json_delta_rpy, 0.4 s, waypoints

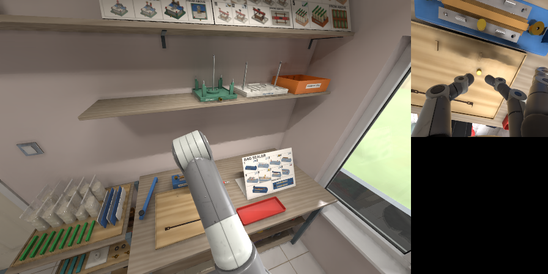R 644 0 115, 1 0 -100, 21 -98 1, 23, tips 0 -24 176, 30 119 162, 0 22 178, -30 123 158. Base. Camera 25 130 886, 81 -25 -53, -29 -96 0

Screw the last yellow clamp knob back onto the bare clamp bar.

{"arm": {"position": {"x": -18.7, "y": -4.4, "z": -47.3}, "rotation": {"roll": 0.4, "pitch": 0.8, "yaw": 5.0}, "thumb": {"thumb_x": 0.0, "thumb_y": -0.4, "thumb_z": 0.1}, "index": {"index_x": 0.0, "index_y": 5.9, "index_z": -4.8}, "middle": {"middle_x": 0.0, "middle_y": 0.3, "middle_z": 0.1}, "ring": {"ring_x": 0.0, "ring_y": 0.9, "ring_z": -0.8}}}
